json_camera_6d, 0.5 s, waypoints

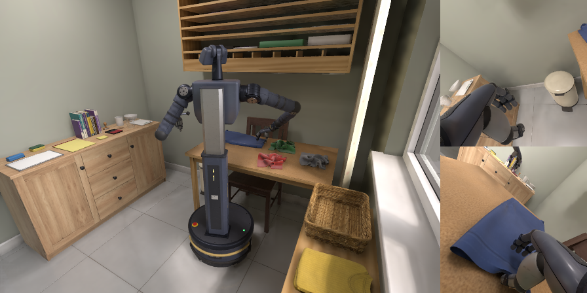R 364 -50 1958, -13 88 45, -89 -31 34, 54, tips 15 13 125, 21 82 127, 4 83 127, -14 83 124, -29 82 111. L -350 -158 1978, 3 89 46, 7 46 -89, 36, tips 15 -21 124, 21 -72 125, 4 -73 125, -12 -73 121, -28 -75 109. Base. Camera 788, -3 -92 -39
{"right": {"position": [0.364, -0.050, 1.958], "rotation": [-0.438, 0.357, -0.825, -0.889, -0.309, 0.339], "gripper": 0.054, "thumb": [0.015, 0.013, 0.125], "index": [0.021, 0.082, 0.127], "middle": [0.004, 0.083, 0.127], "ring": [-0.014, 0.083, 0.124], "little": [-0.029, 0.082, 0.111]}, "left": {"position": [-0.350, -0.158, 1.978], "rotation": [0.997, -0.055, 0.048, 0.067, 0.459, -0.886], "gripper": 0.036, "thumb": [0.015, -0.021, 0.124], "index": [0.021, -0.072, 0.125], "middle": [0.004, -0.073, 0.125], "ring": [-0.012, -0.073, 0.121], "little": [-0.028, -0.075, 0.109]}, "base": [0.000, 0.000, 0.000]}

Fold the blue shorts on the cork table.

{"right": {"position": [0.368, -0.051, 1.956], "rotation": [-0.438, 0.360, -0.824, -0.888, -0.319, 0.333], "gripper": 0.072, "thumb": [0.015, 0.002, 0.124], "index": [0.021, 0.090, 0.126], "middle": [0.004, 0.091, 0.126], "ring": [-0.012, 0.091, 0.122], "little": [-0.028, 0.092, 0.108]}, "left": {"position": [-0.349, -0.158, 1.978], "rotation": [0.997, -0.055, 0.048, 0.067, 0.459, -0.886], "gripper": 0.036, "thumb": [0.015, -0.021, 0.124], "index": [0.021, -0.073, 0.125], "middle": [0.004, -0.073, 0.126], "ring": [-0.012, -0.073, 0.121], "little": [-0.028, -0.075, 0.109]}, "base": [0.000, 0.000, 0.000]}
